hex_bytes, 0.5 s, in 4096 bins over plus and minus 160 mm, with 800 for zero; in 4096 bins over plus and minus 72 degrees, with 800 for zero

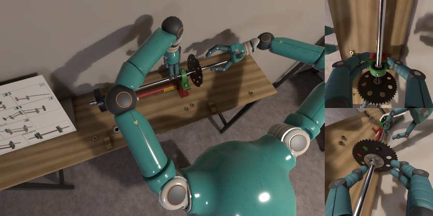R 242 677 557, -89 45 -11, -43 -72 54, 52, tips 0 -35 145, 12 34 146, -12 34 146. L 40 664 495, 0 100 0, -35 0 93, 40, tips 0 29 145, 12 -28 146, -12 -28 146. Base. Camera 841, 1 91 42, 100 -1 0

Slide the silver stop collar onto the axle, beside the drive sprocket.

6E3A7A7CA92F8517B194F8008008008008008008008008008087FF7ED800800800AF4800800800800800800800800800800800800
